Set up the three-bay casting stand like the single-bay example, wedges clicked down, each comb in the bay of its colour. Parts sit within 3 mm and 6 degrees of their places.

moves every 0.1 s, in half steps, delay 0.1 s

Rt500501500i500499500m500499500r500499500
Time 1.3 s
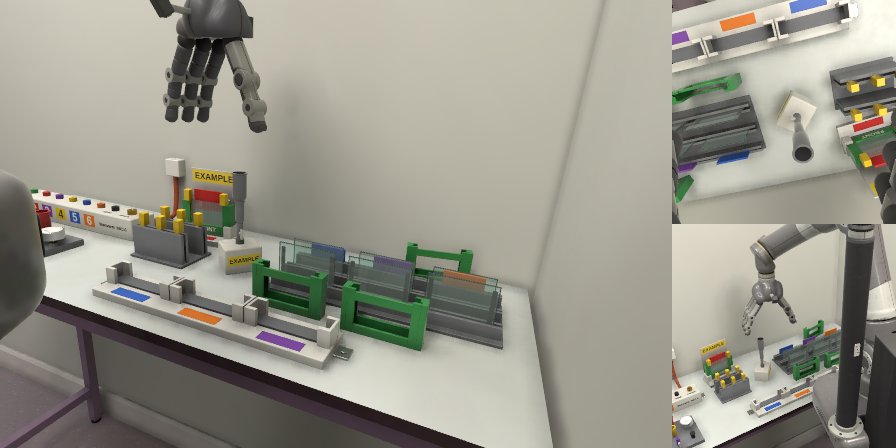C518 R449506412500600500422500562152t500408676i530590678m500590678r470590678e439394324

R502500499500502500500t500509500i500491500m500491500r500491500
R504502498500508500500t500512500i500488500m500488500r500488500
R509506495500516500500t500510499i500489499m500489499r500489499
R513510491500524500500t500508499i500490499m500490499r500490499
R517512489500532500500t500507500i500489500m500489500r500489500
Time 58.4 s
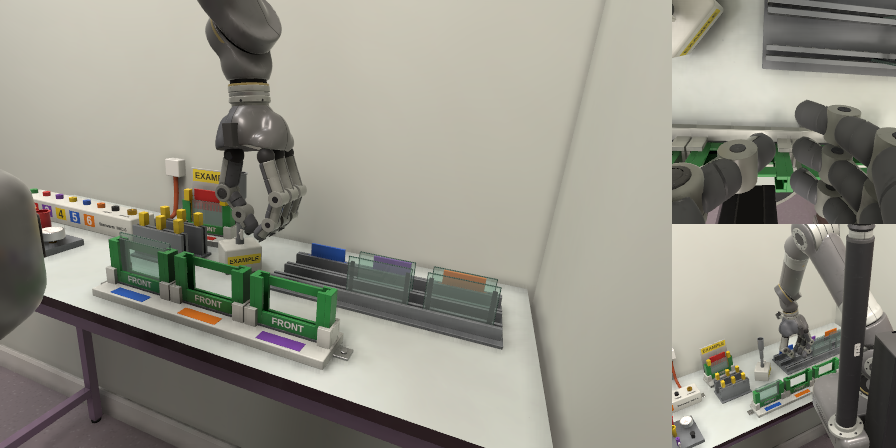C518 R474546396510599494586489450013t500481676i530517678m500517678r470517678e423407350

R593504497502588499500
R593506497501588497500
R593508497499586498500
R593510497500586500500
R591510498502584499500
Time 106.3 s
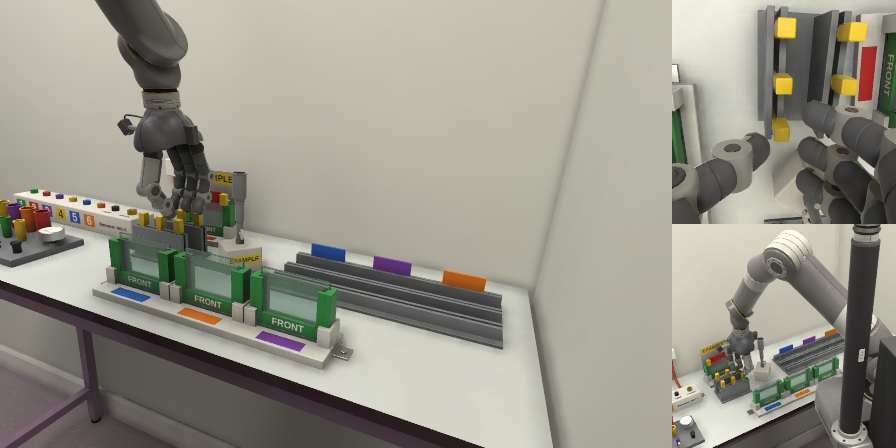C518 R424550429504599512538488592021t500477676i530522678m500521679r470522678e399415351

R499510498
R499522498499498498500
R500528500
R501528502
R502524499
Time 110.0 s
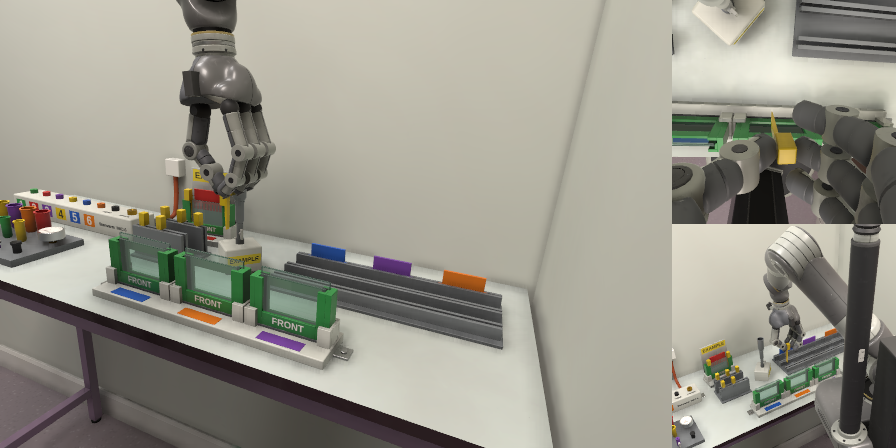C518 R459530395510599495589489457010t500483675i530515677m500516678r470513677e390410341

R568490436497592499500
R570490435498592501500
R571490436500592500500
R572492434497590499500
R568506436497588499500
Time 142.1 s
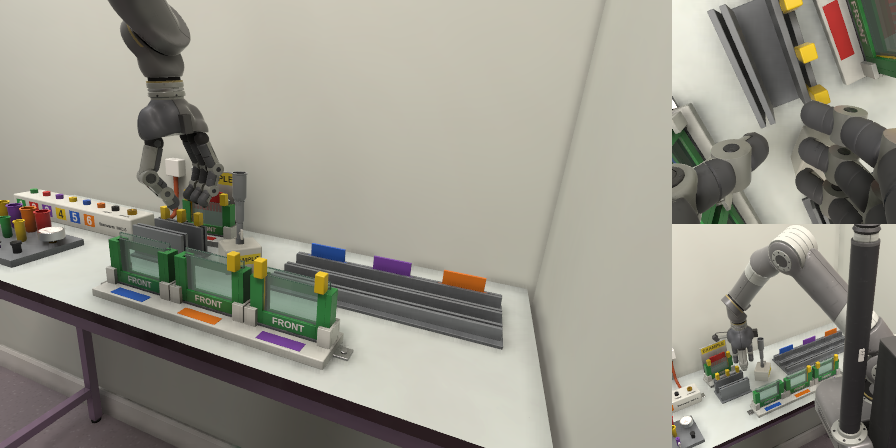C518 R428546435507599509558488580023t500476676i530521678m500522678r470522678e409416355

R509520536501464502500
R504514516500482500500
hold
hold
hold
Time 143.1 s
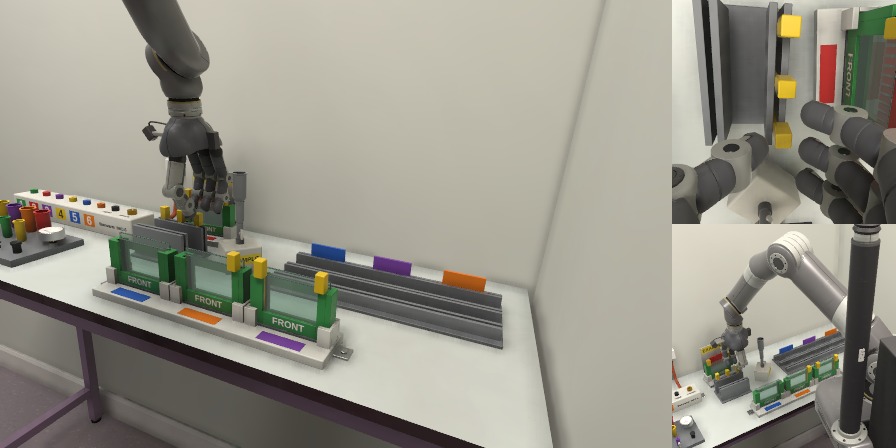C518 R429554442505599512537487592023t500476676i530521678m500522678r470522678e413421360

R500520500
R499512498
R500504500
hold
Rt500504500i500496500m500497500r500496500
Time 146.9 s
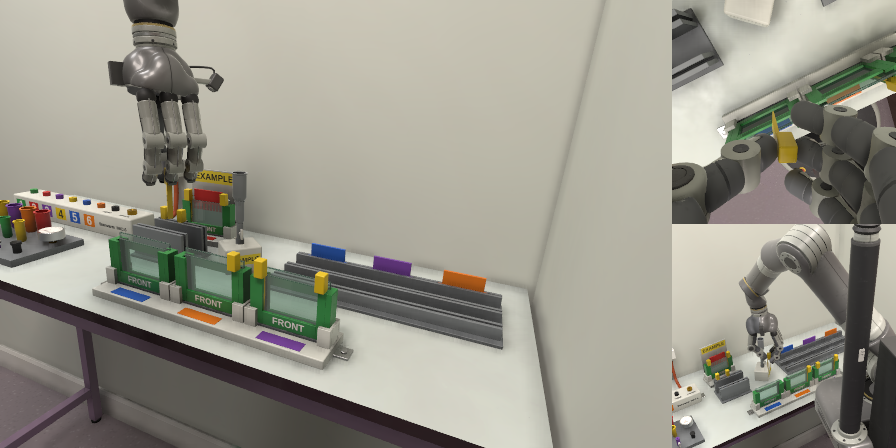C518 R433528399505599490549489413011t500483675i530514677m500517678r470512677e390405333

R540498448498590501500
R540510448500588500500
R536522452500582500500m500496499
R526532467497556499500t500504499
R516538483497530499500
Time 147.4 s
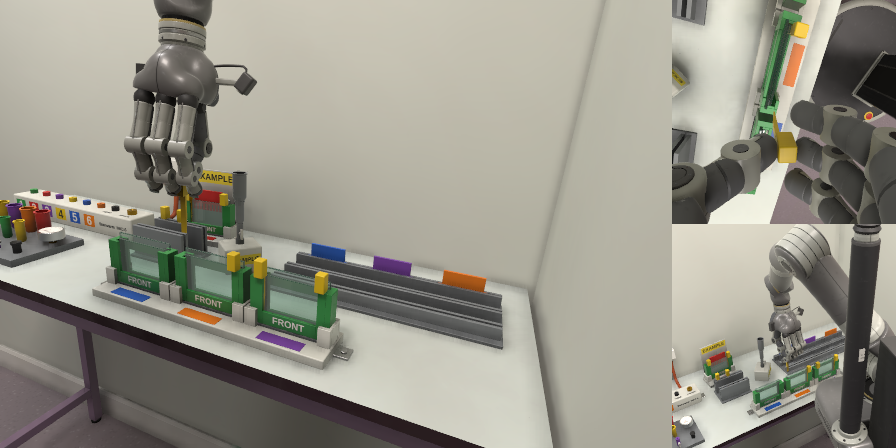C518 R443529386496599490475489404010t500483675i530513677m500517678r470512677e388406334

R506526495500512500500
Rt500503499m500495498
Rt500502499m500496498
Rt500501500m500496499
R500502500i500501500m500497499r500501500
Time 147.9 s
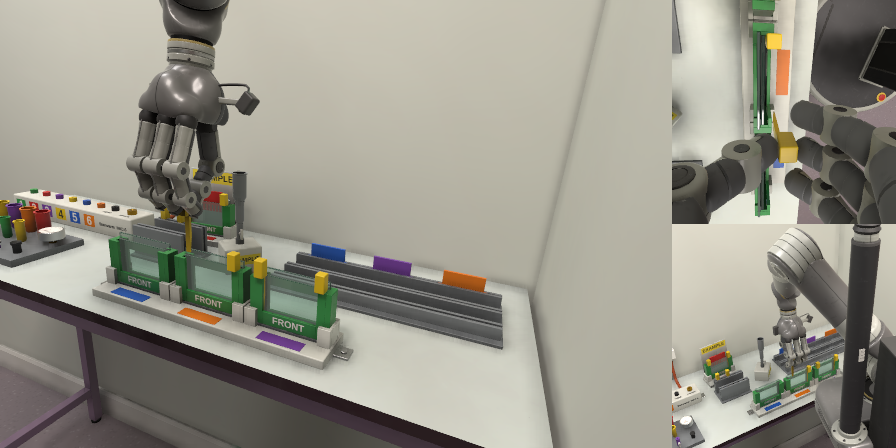C518 R445535384495599490462488408010t500484675i530513677m500517678r470512677e387409338

R499508503497498499500m500496499
R498514505495498498500
R498520505495500498500
R500520504
R504516507m500497499
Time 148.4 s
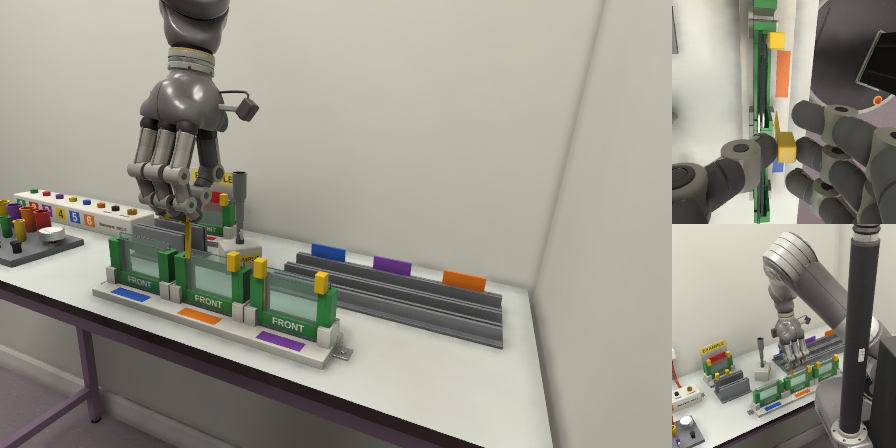C518 R444538384496599486463486408011t500483676i530514677m500517678r470513677e386412342

R504510512
R499508512
R494508505
R488512504
R486520503
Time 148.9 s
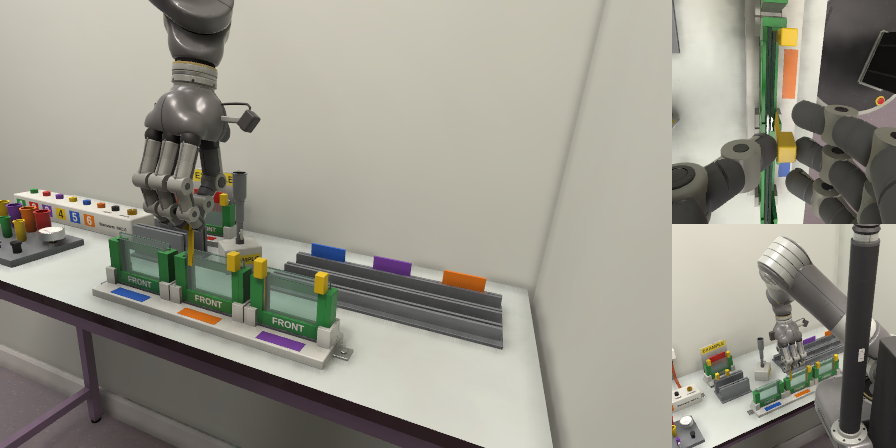C518 R444541387496599486463486408011t500483676i530514677m500517678r470513677e386415345

R489530501
R495538498
R499534498
R502524499
R500512500
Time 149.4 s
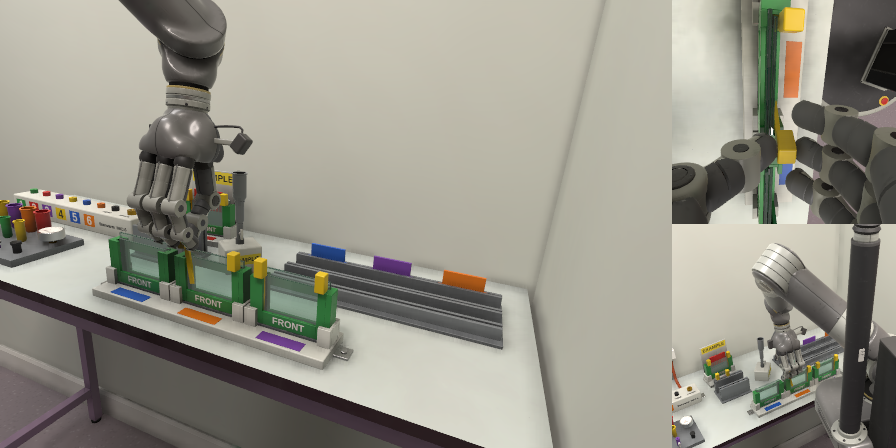C518 R442549387496599486463486408011t500483676i530514677m500517678r470513677e384419349

hold
R499502498
Rm500496499
R499500498
R499490498i500499500r500499500
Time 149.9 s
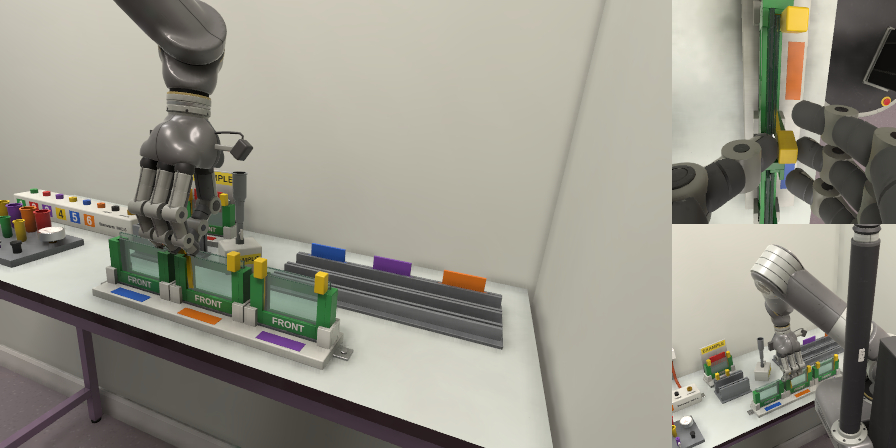C518 R442550387496599487463486408011t500484675i530514677m500518678r470513677e384420349

R500478500
R500466500
R500462500m500497499
R500462500t500501500i500501501r500501501
R500462500
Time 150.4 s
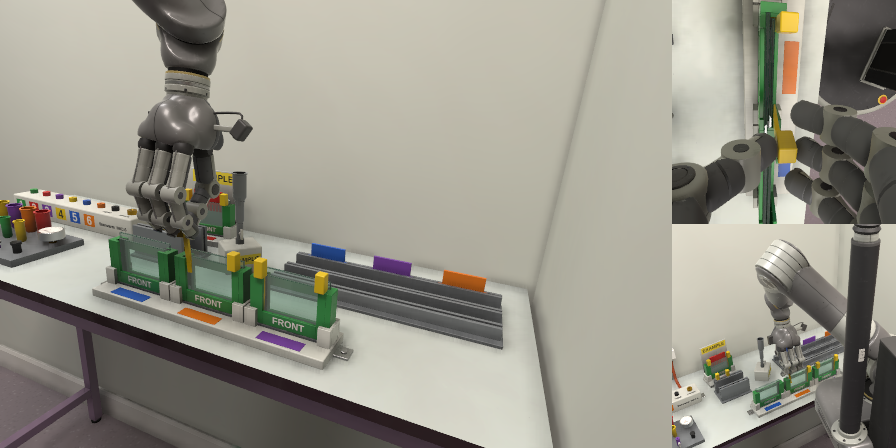C518 R442543387496599487463486408011t500483676i530514677m500517678r470512677e384416345

R500466500m500498500
R502472499t500501499
R500484500
hold
hold
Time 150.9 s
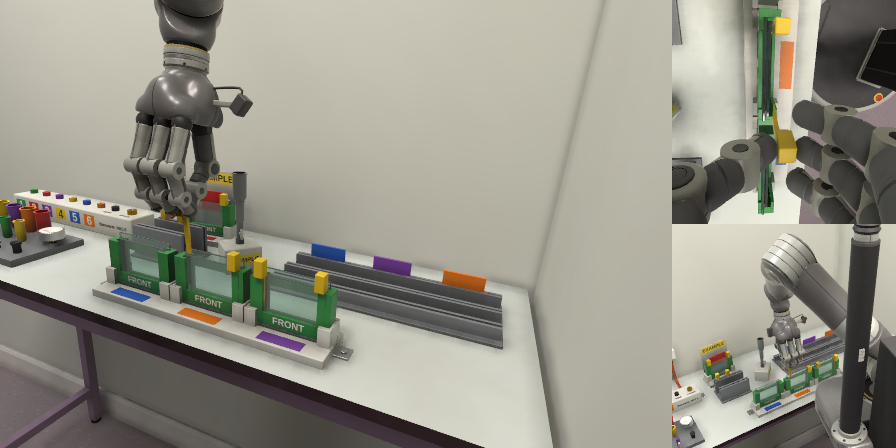C518 R442536387496599487463486408012t500482676i530515678m500517679r470513678e385412341

Ri500501500r500501500
R502500499
R506500495503500505500
R511502490504500512500
R516502487506500515500t500501500m500498499
R516504487506500515500i500499500r500499500
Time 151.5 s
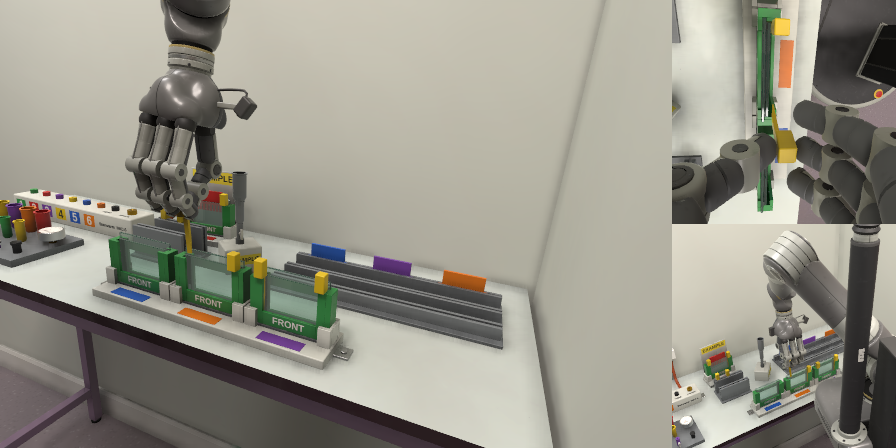C518 R443536386490599488463486408012t500482676i530516678m500517679r470514678e391410341

R509510491503500510500
R504518498
R502516508
R503512514
R500508509
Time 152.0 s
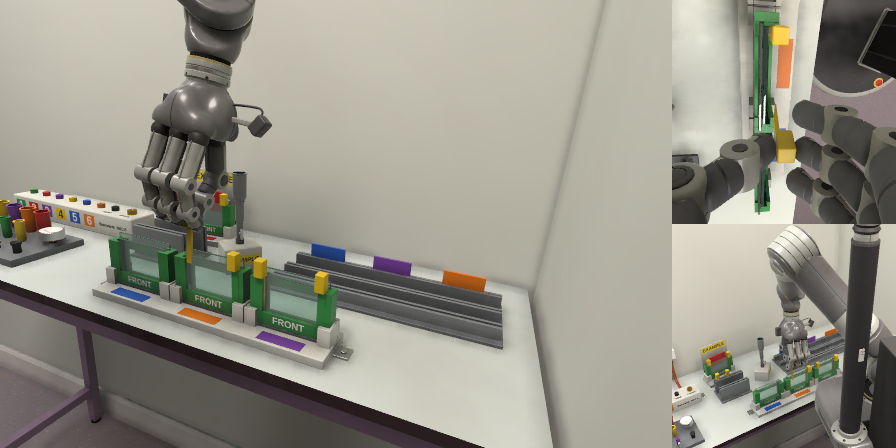C518 R445540385484598490464485408012t500482676i530515678m500517678r470513678e394411345

R493508504r500501500
R487512505i500501500
R485520506
R489532501
R496538497
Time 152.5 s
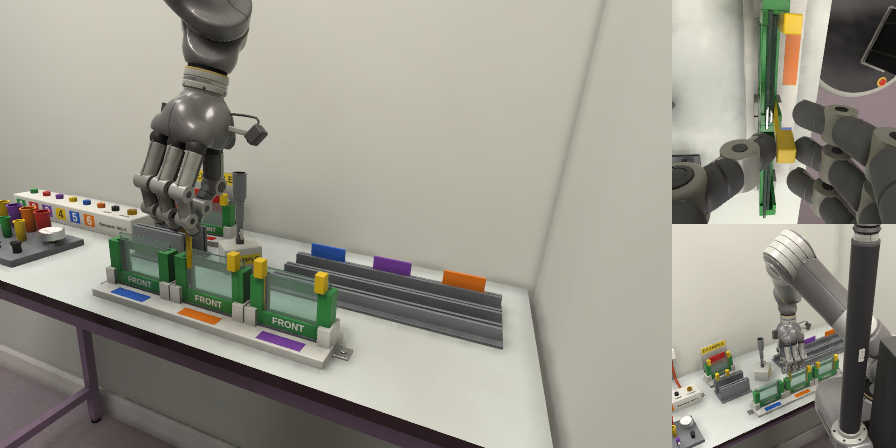C518 R443544387484598490465485408012t500482676i530515678m500517678r470514678e393414348

R501534497t500501500
R499524498
R499512498
hold
hold
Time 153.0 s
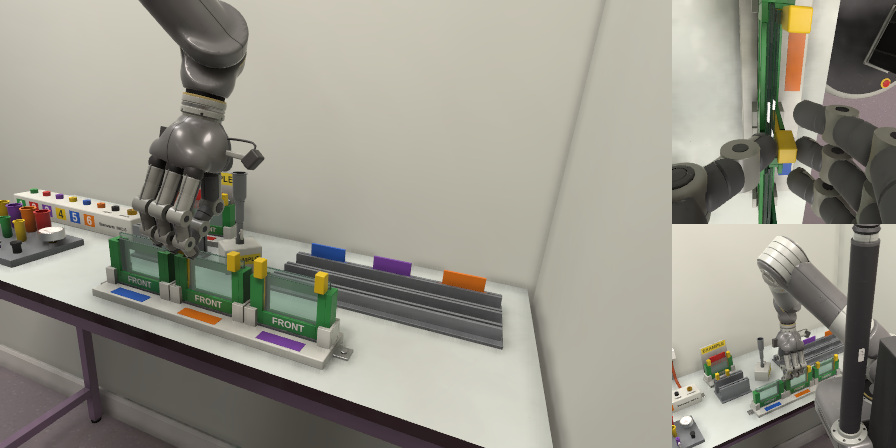C518 R442550387484598490464485408011t500483676i530516678m500517678r470514678e393417351

R500492500501498502500
R500480500
R503472501502500504500
R503474501502500504500
R502496499
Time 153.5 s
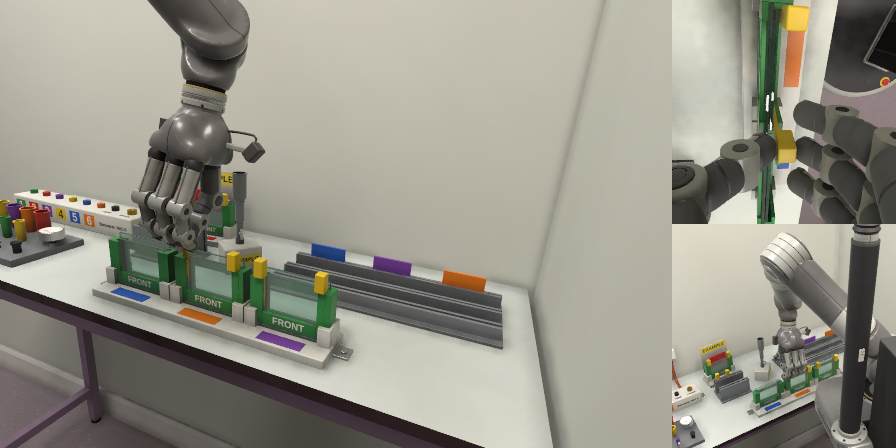C518 R443546387483598492465486407012t500482676i530516678m500517678r470514678e394413348

R499520498501498502500
R500528500
R500522500
R500512500
hold
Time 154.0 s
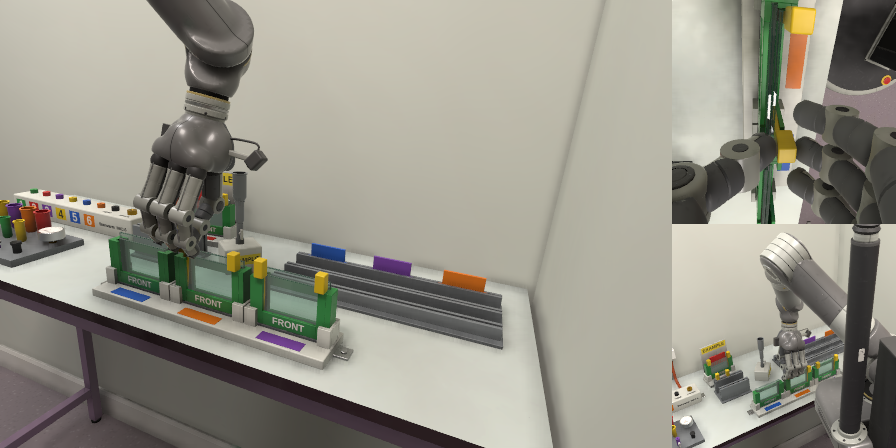C518 R443550387482598492466486407012t500482676i530516678m500517678r470514678e395416351

hold
Rm500499500
hold
Rt500499500i500501500m500501500r500501500
Rt500497500i500503500m500502500r500503500
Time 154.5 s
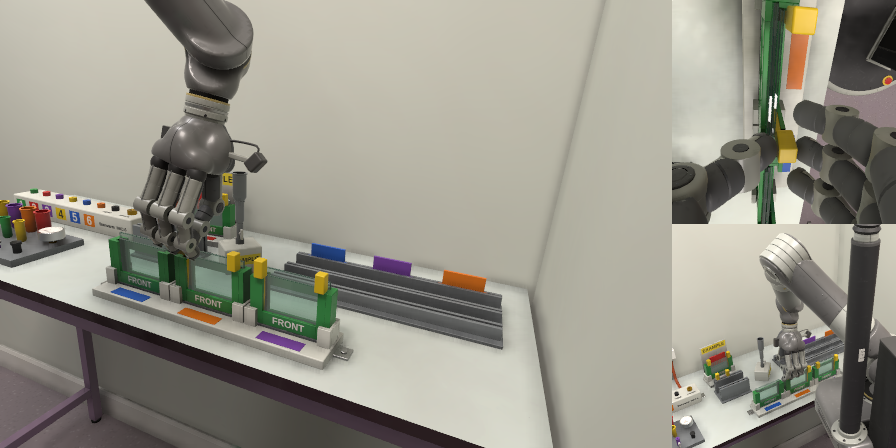C518 R443550387482598492466486407012t500483676i530516678m500518679r470514678e395416351

Rt500496500i500504500m500503500r500504500
Rt500495500i500504500m500504500r500505500
Rt500495501m500502500
Rt500495501
hold
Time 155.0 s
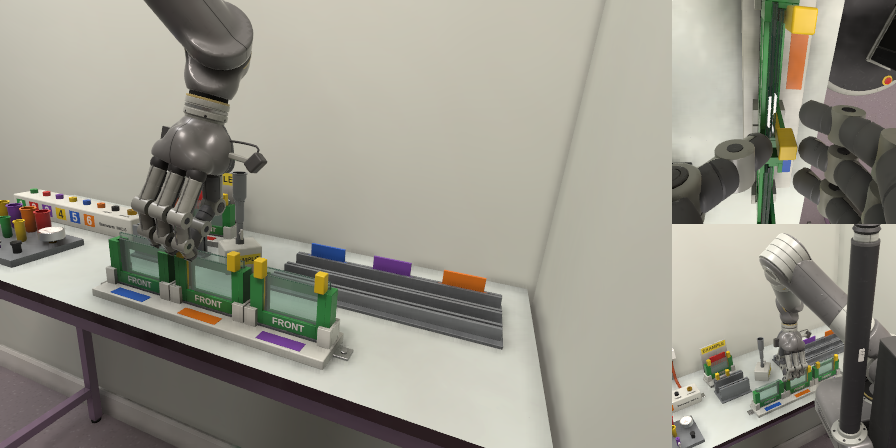C518 R442551387482598492466486407021t500477676i530520678m500522679r470520678e395416351

Rt500499500
Rr500501500
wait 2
R502480499
R500460496498500496500
R489462474496502484500e475464443
R480476456495504473500e463462429
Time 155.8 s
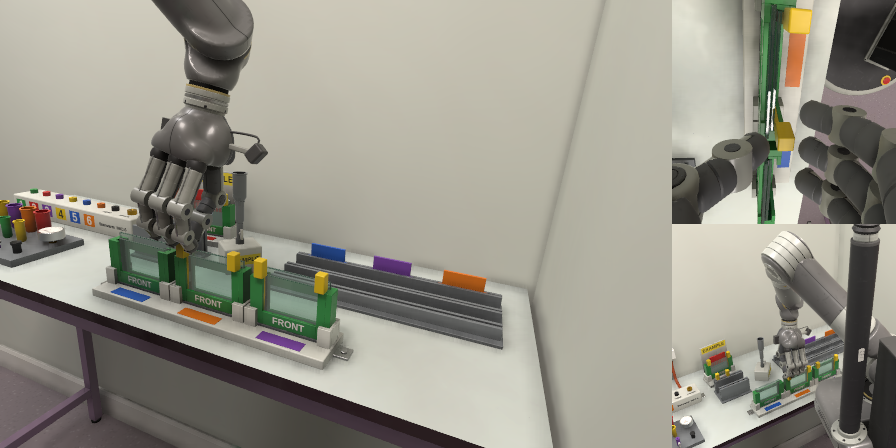C518 R443546386483598492466486407022t500476676i530520678m500522679r470521678e394414348

R483498466496502479500i500501500e472482458
R494518488
R503526501
R501524502m500499499
R499532494
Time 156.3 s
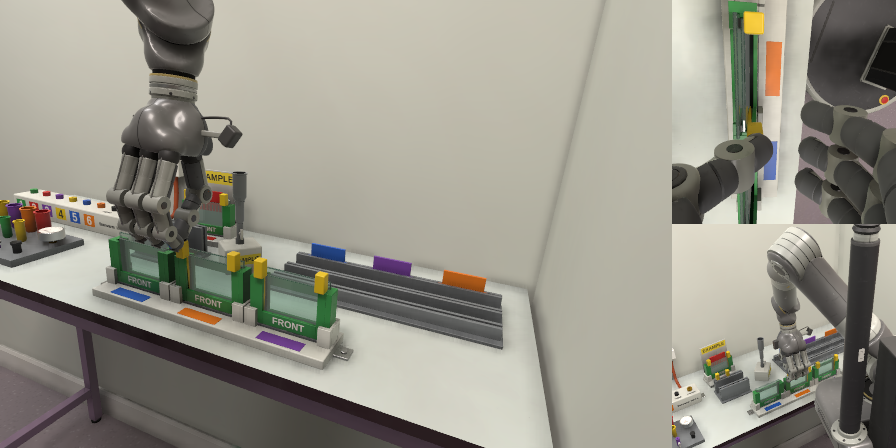C518 R440546381496599490463489408018t500480674i530521678m500522679r470521678e389409340

R499538494t500494503
R497536490t500492504
Rt500489506
Rt500487507
Rt500485508
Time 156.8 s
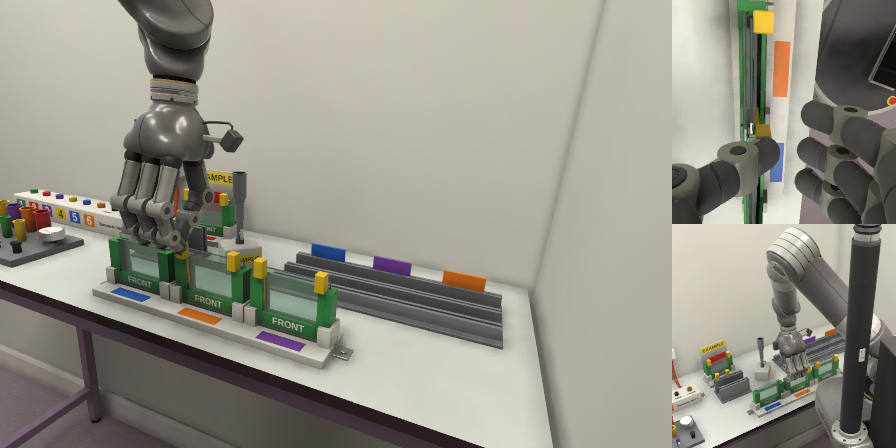C518 R441547382496600493463492408013t500484671i530521678m500521678r470521678e389410341

R496528488t500484509
R496504488t500482509
R495480494492494502500m500501500r500501500
R490472521494466501500t500485506
R485472549496434500500t500496501
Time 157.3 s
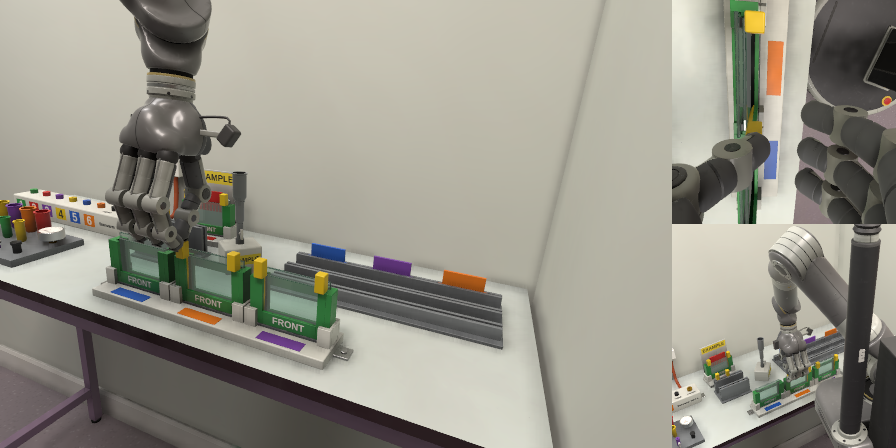C518 R440544380496599491464490407025t500473678i530521678m500521678r470521678e389408338

R479484560496418502500t500506497
R479496565498414501500t500509496
R479502565500412500500
R478502563500412500500
R478504563502412499500
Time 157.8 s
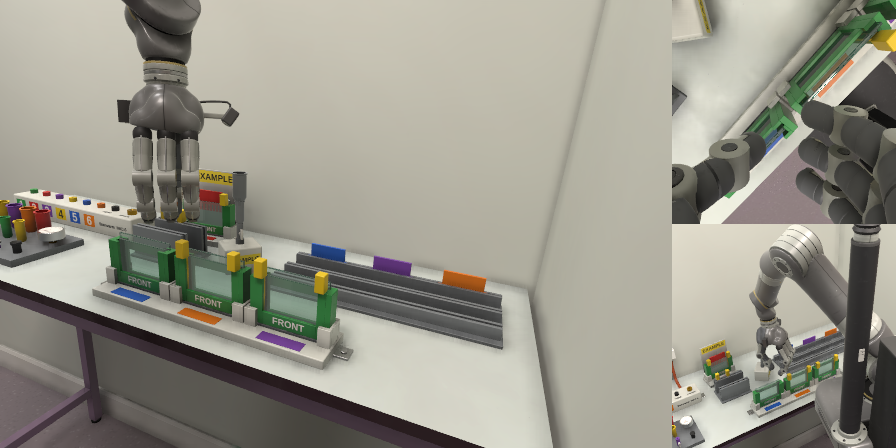C518 R434541398506599489545487412023t500475676i530521678m500521678r470522678e392409341

R478506563503414501500
R478506563501414502500
R478506563501412502500
R478508563503412501500
R480508562502412499500
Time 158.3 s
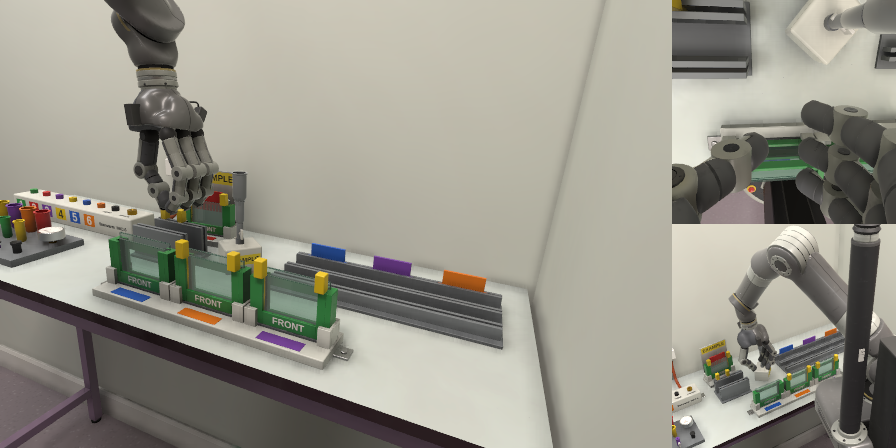C518 R429542414511599496594488468022t500476676i530521678m500522678r470522678e396411345

R480508562500412500500
R480510562501414502500
R483510563501414502500
R483510563503412501500
R480514562503414501500
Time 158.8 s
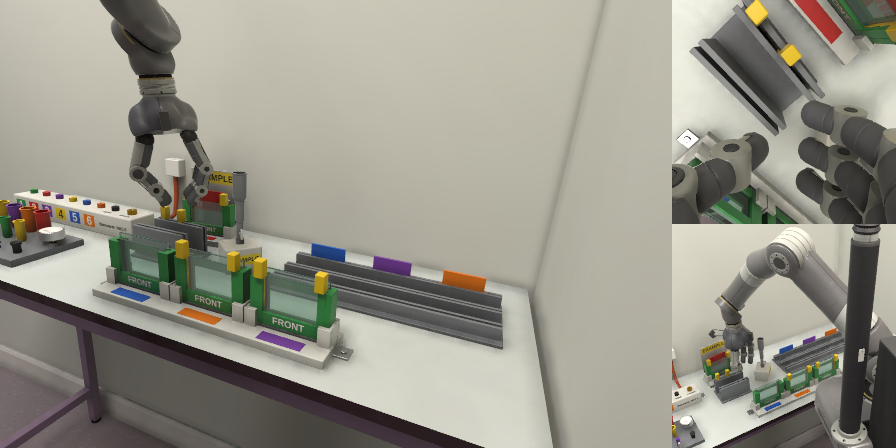C518 R423545432511599505586488549022t500476676i530521678m500522678r470522678e403414352

R482516557501420502500
R488518542501440502500
R493518526501462502500
R497510511502482499500
hold
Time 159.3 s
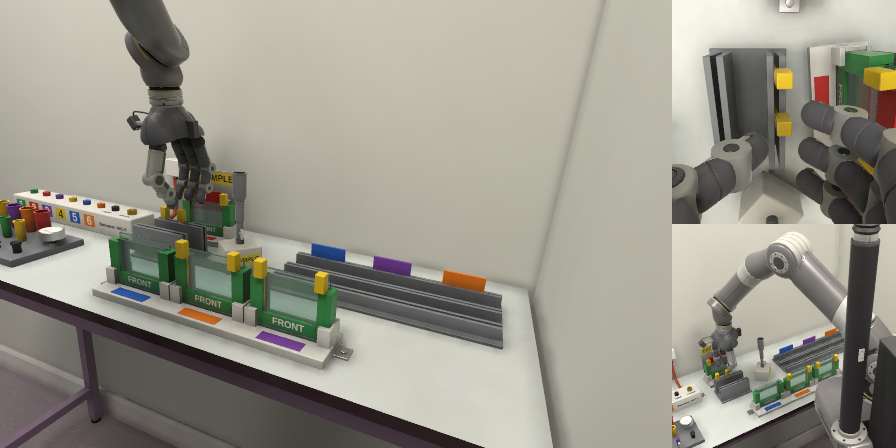C518 R419549446505599511539488591022t500476676i530521678m500522678r470522678e412420360

hold
hold
R501512502499498503500
R500522500499494503500
R502528499
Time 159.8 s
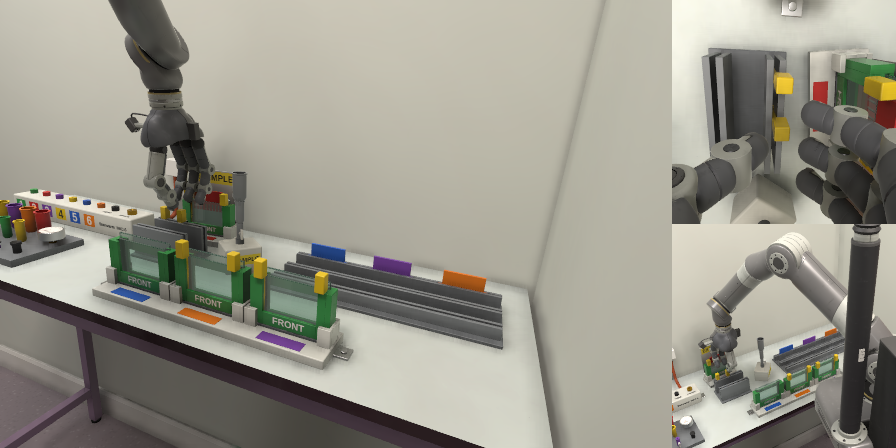C518 R419551446504599511536488592022t500476676i530521678m500522678r470522678e413422361

R500528500
R500526500
R500520500
R502512499
hold
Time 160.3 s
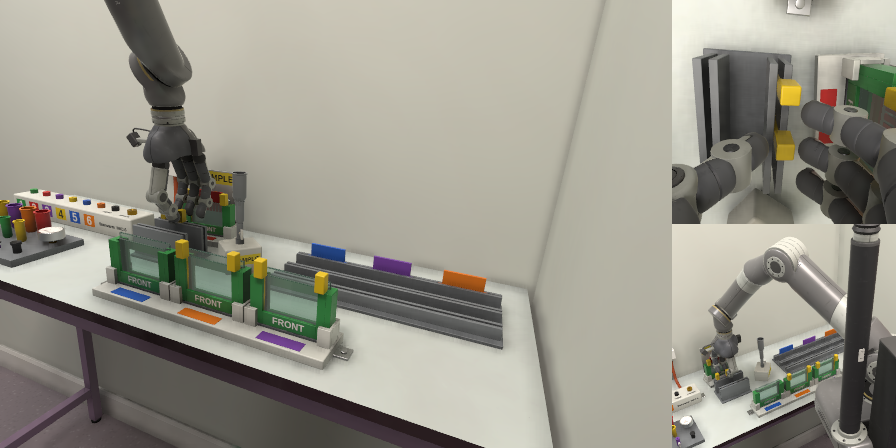C518 R419558446504599511535488593022t500476676i530521678m500522678r470522678e413425364

R500500500
Rt500505500i500496500m500496500r500496500
Ri500495500r500495500
Rt500505500i500495500m500496500r500495500
Rt500502500i500499500m500499500r500499500
Rt500505498i500498499m500498499r500498499
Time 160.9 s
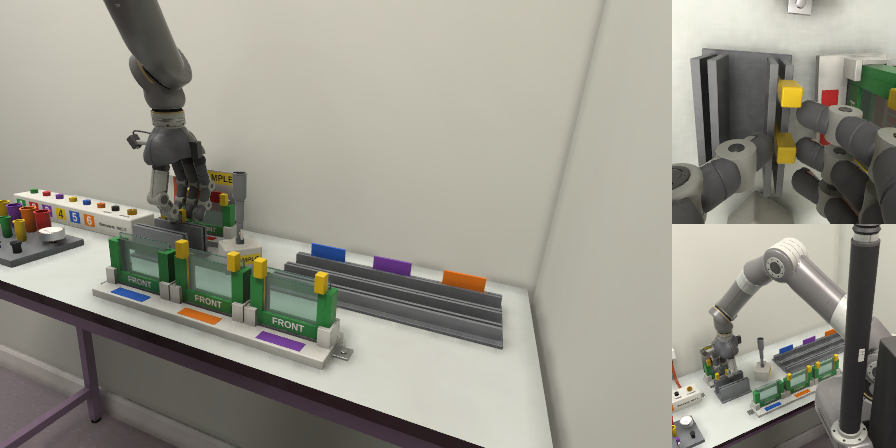C518 R419558446504599511535488593015t500480676i530517678m500518678r470518678e413425364

Rt500501500i500499500m500500501r500499500
Rt500504499i500498500m500499500r500498500
Rt500505498i500497499m500497499r500497499
hold
hold
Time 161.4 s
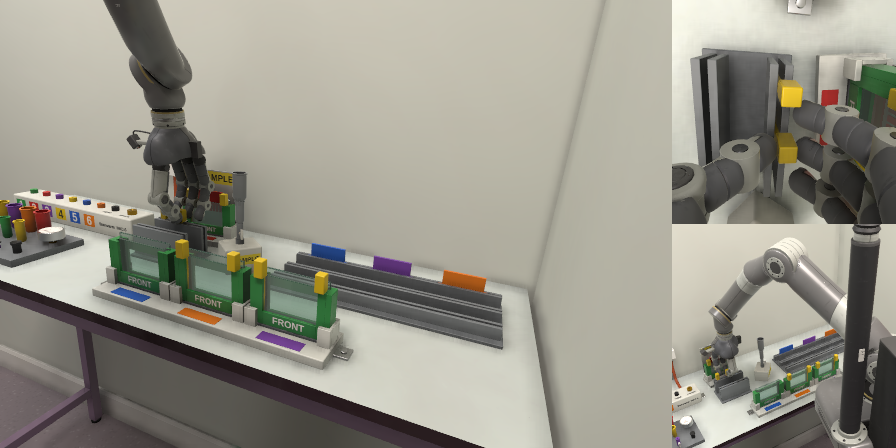C518 R419558446504599511535488593011t500483675i530515678m500518678r470515678e413425364

R500496500t500504499
R500482500r500499500
R500464500m500496499
R502450499
R502444499
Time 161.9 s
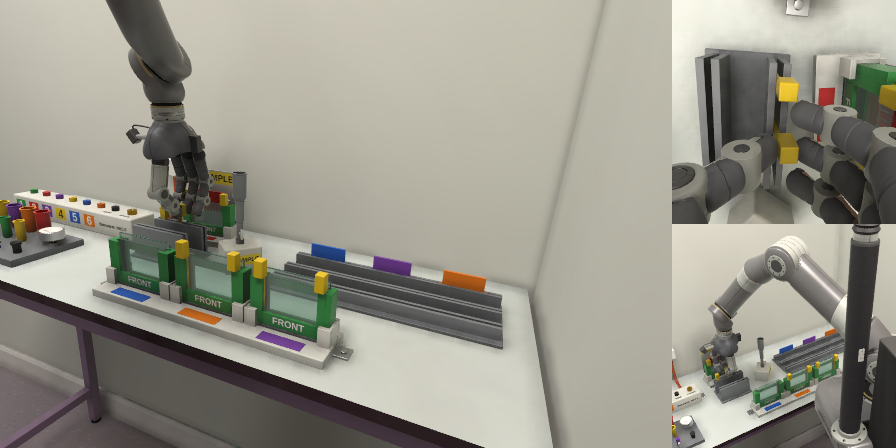C518 R419553446504599512535488593010t500484675i530513677m500518678r470513677e414421361

R499442498i500499500
R498442496500496500500
R494446480500470500500
R491454460500442500500
R490466446500424500500
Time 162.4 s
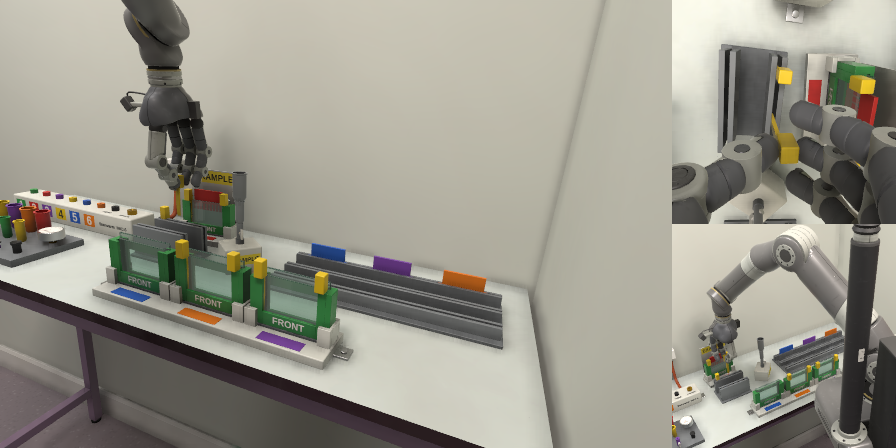C518 R418538443502599512520487597010t500484675i530513677m500518678r470513677e417411352

R488478441500414500500t500502499
R486486442498412501500e534470462
R488488441497410499500
R492488441500408500500
R497488441500410500500t500503499
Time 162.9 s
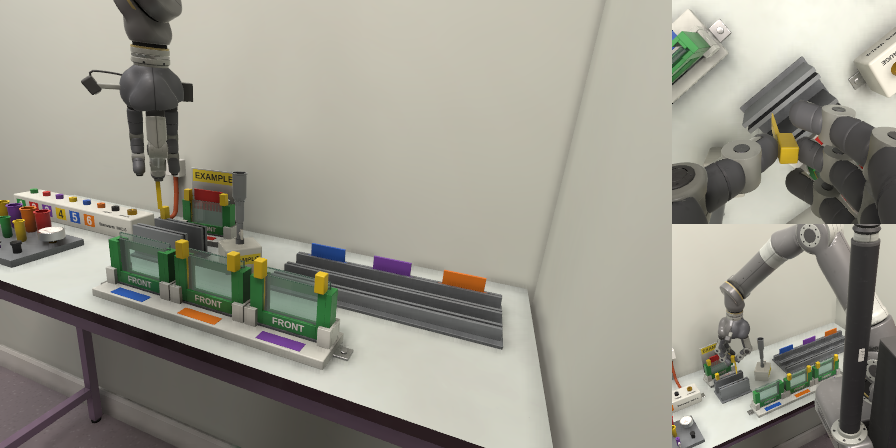C518 R414532427493599510441487580011t500484675i530512677m500518678r470513677e427403340

R502490443498410501500
R506490445498410501500
R513490446498410501500
R519488445500410500500
R524490447500410500500
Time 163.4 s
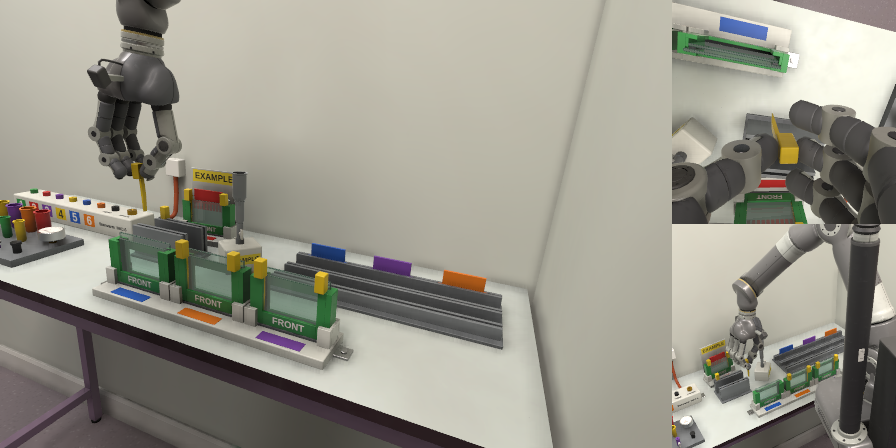C518 R416529411488599502401488506011t500484675i530512677m500518678r470513677e436399332

R528490450498410501500
R531492450498410501500
R532498449500410500500
R532510449499412498500e510496484
R530522453497418499500e508500494
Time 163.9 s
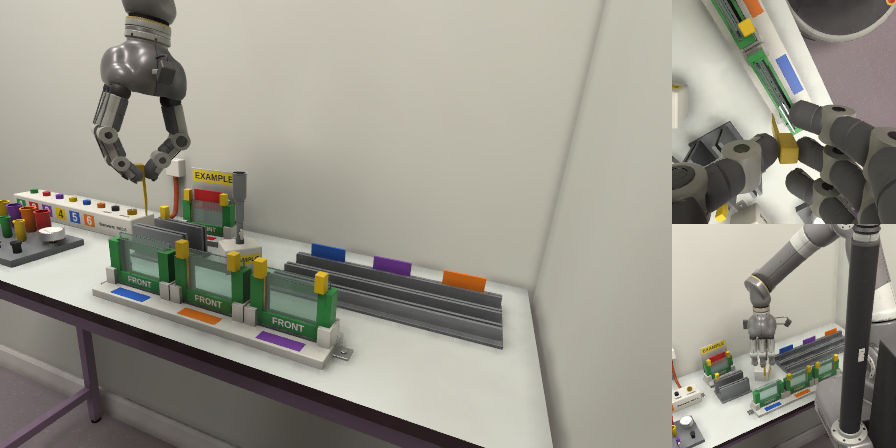C518 R424527396491599492432488428011t500484675i530512677m500518678r470513677e441397325

R520534469498442501500
R512538485500470500500
R503524494500488500500
hold
hold
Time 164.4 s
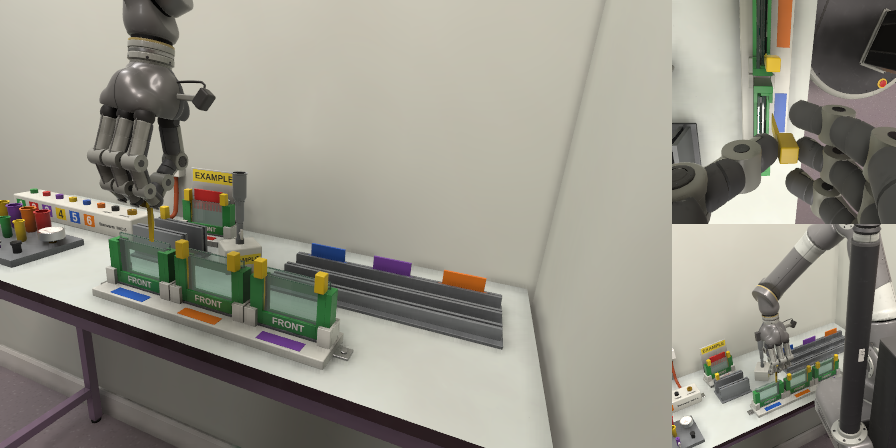C518 R428535390494599489463487408011t500484675i530512677m500518678r470513677e443398327

hold
R502508504494500497500
R503516505490498494500
R503522505
R501522502497500499500
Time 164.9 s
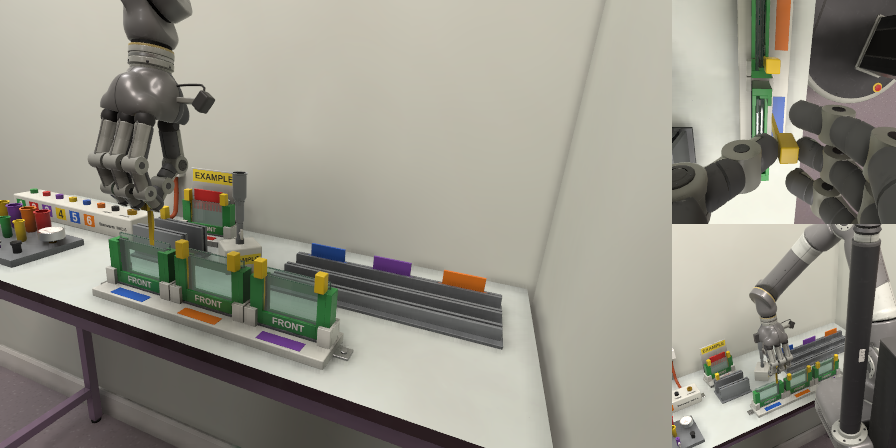C518 R428536391497599485463485408011t500484675i530512677m500518678r470513677e444400331

R503516505
R506510512
R508508507
R508508498
R512512494
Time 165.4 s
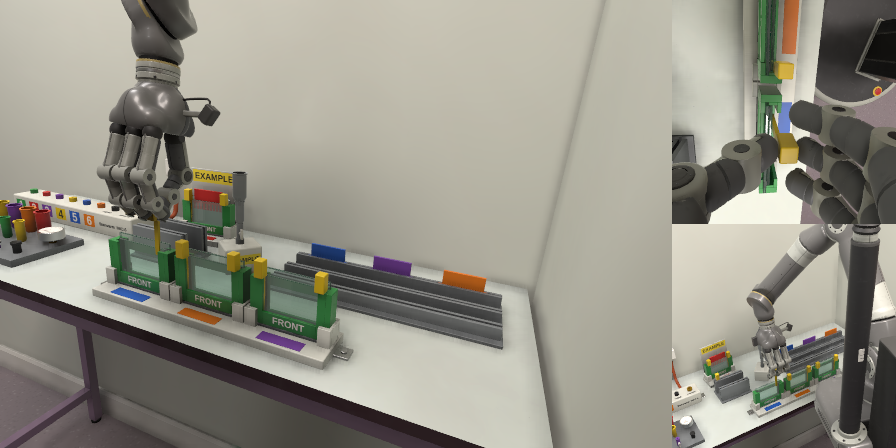C518 R430541392497599483463483408011t500484675i530512677m500518678r470513677e446403335

R514520493
R509530495
R503536496
R498534496
R499524498
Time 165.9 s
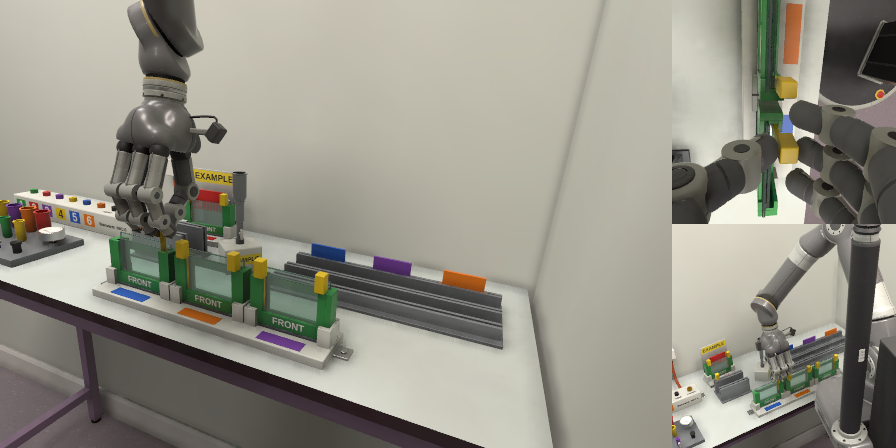C518 R432547391497599483463483408011t500484675i530512677m500518678r470513677e448406338

R502512499
hold
R502502499m500495498
Ri500499500
Rm500496499
Rt500501500m500499500
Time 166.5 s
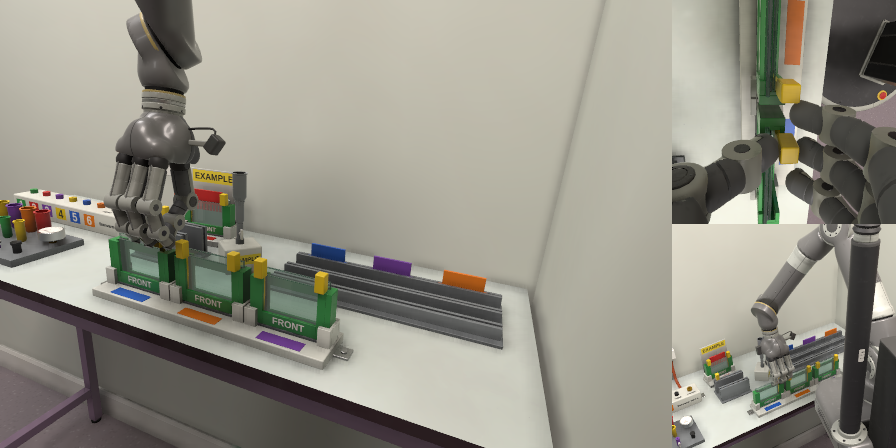C518 R432550391497599484463484408010t500484675i530513677m500518678r470513677e448407340

Rt500499500i500501500m500501500r500501500
Rt500497500i500503500m500502500r500503500
Rt500496500i500504500m500503500r500504500
Rt500496500i500504500m500503500r500504500
Rt500496501i500504501m500502500
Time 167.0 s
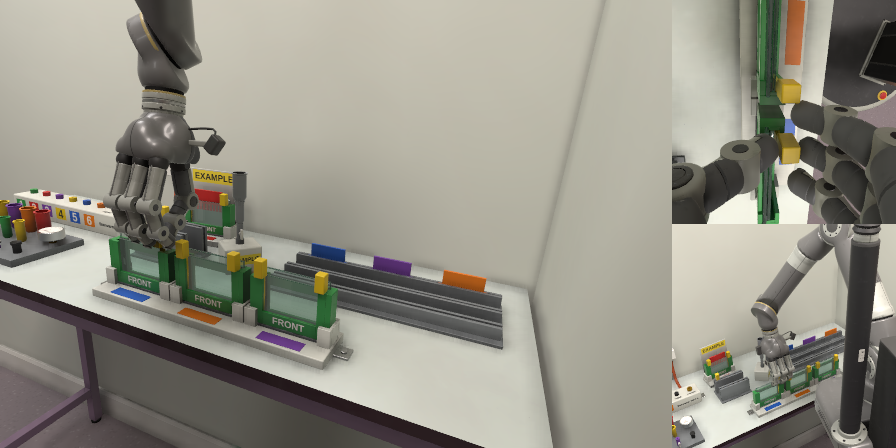C518 R432550391497599484463484408014t500483674i530514676m500520678r470515677e448407340

Rt500496501m500499500
Rt500496501m500499500
Rt500496501
hold
Rt500497501
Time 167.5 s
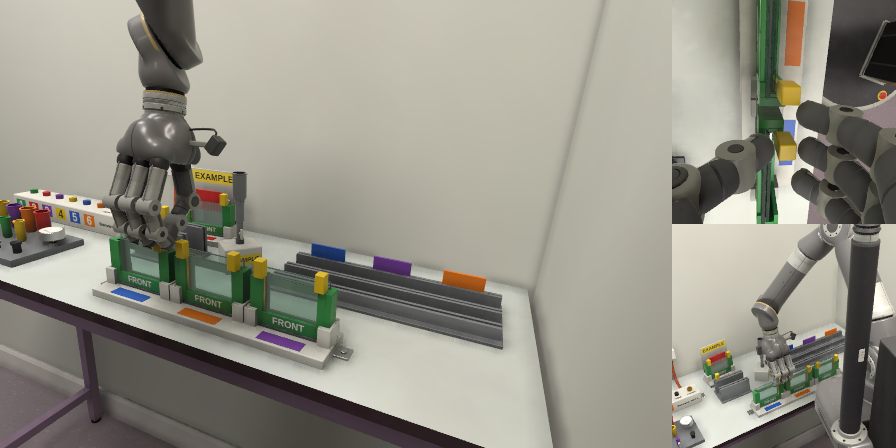C518 R432551391497599484463484408018t500480675i530518677m500521678r470518677e448407340

hold
Rt500499500
Ri500502500r500502501
R500490500
R500472500i500502501r500502501
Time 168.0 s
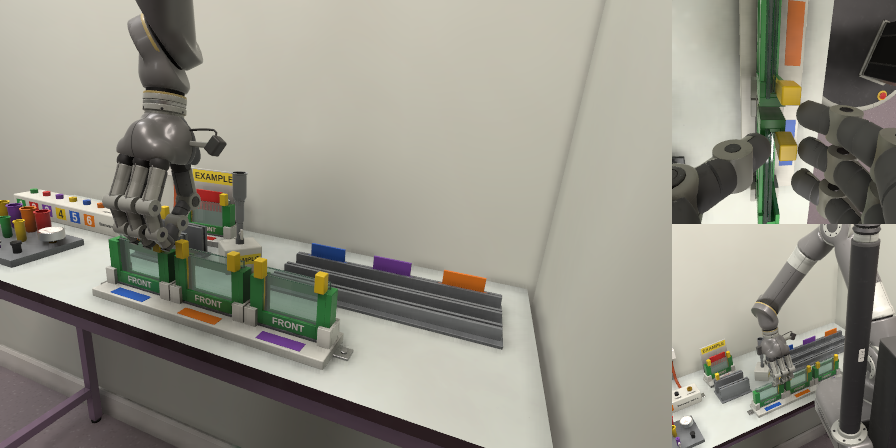C518 R432551391497599484463484408020t500477675i530519677m500521678r470519677e448407339

R495462487503502501500t500499501i500502501
R489468461507502501500
R488484455510502502500r500501500
R493504474
R499520494r500501500
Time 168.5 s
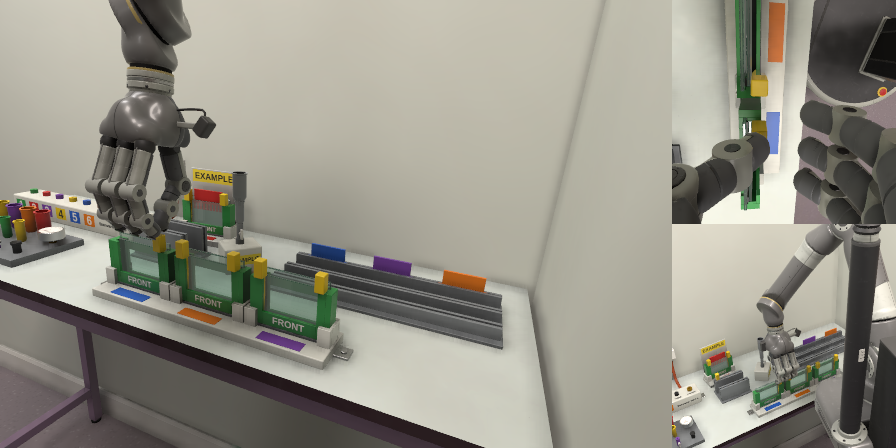C518 R430544385496599489462488408021t500476676i530521678m500521678r470520678e445400330

R501526502
R499526498
R498534496t500496502
R497538495t500494503
Rt500492505
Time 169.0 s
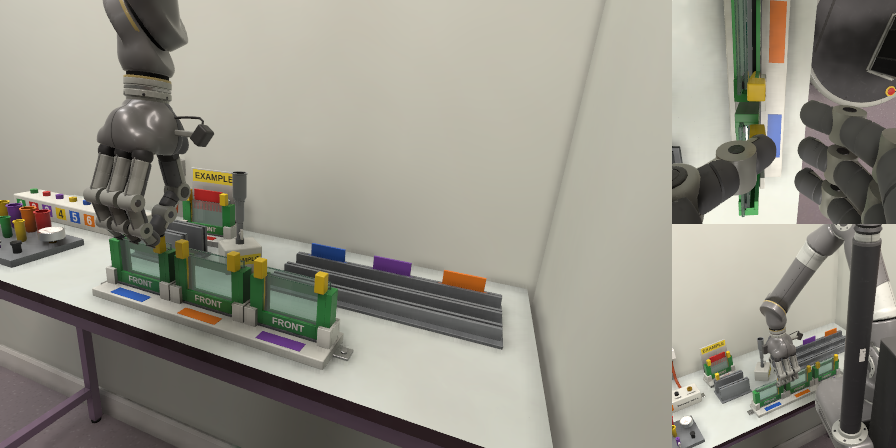C518 R430547385497600491462491408015t500483672i530521678m500521678r470521678e446401331

Rt500488507
Rt500487507
Rt500485508
R495520487t500483509
R495492487t500482509
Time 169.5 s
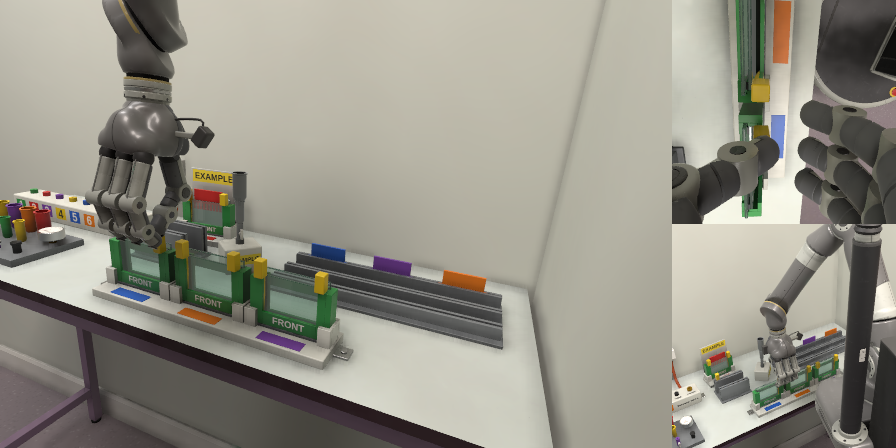C518 R430547385497600492462492408015t500483672i530521678m500521678r470521678e445400331

R493476504493516504500t500482508i500501500r500501500
R489472535495548503500t500486504
R484476556496574502500t500502498
R480488562498584501500t500509496
R481498564500586500500t500510496
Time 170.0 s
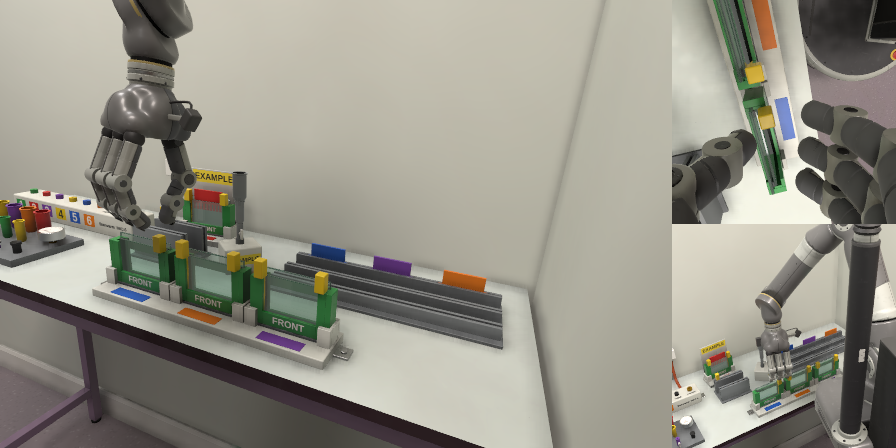C518 R428541391492599491434488426032t500466680i530521678m500521678r470522678e444400331

R481502564500588500500
R481504564503588501500e472510528
R480504562502588499500
R480504562502588499500
R480508562502588499500
